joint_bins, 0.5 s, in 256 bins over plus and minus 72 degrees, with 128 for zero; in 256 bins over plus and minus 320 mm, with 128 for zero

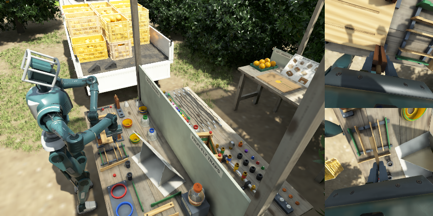R joints 108 72 -115 117 -89 81 -47, 386 -331 213, -1 0 -100, 100 0 -1, 5. L joints 92 -12 -116 96 -91 63 -72, 287 -114 105, 0 0 -100, 0 -100 0, 30. Torso joints 491. Base. Camera 268 -1409 1297, 33 72 -61, 91 -41 0

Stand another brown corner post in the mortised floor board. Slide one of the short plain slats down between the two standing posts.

128 128 128 128 128 128 128 0 128 127 125 127 128 125 128 103 128 128 128 128
